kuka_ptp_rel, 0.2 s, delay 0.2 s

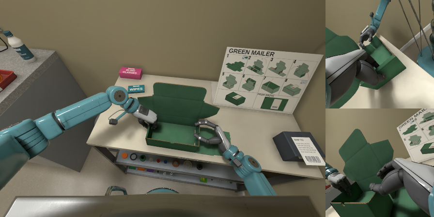R joints -15 15 -2 92 126 -39 -45, 384 -150 80, 27 94 -19, 95 -22 23, 33, tips 24 28 124, 21 76 126, 5 76 125. L joints 50 29 -67 85 86 -60 -59, 416 58 57, -1 -4 -100, 14 99 -4, 0, tips 16 -37 123, 16 -56 124, 7 -45 63. Torso joints 378. Base. Head 0 54. Camera 118 1 624, 58 0 -81, 0 -100 0

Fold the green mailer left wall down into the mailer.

R: PTP_REL {A1 0.11, A2 -0.06, A3 -0.01, A4 -0.20, A5 0.00, A6 -0.06, A7 -0.07}
R: GRIP(42.8)
L: PTP_REL {A1 0.24, A2 -0.75, A3 -0.93, A4 -1.05, A5 -1.30, A6 -0.09, A7 0.33}
